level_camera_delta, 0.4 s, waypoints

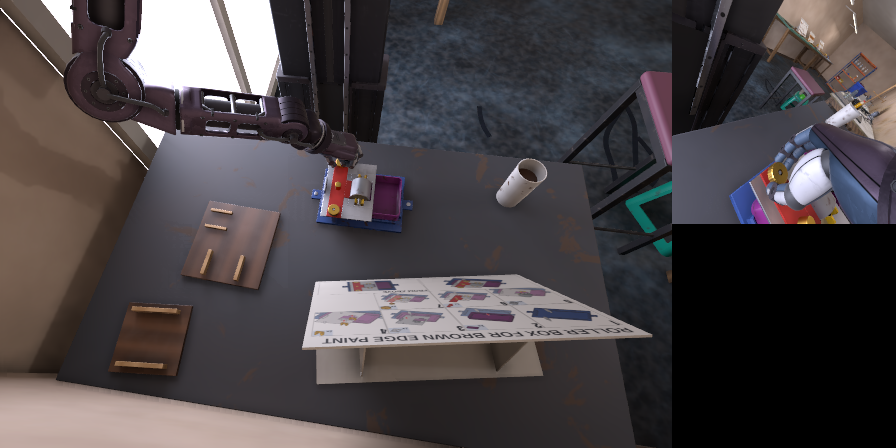R 4 636 447, 0 100 0, 97 0 25, 22, tips 13 22 104, 20 57 105, 5 56 104, -8 34 55, -18 33 49. Base. Camera 694, -1 91 42, 100 1 0

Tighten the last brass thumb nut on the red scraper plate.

R501500500500501500499t500503500i500497501m500498501r500500501l500500500 B500500500
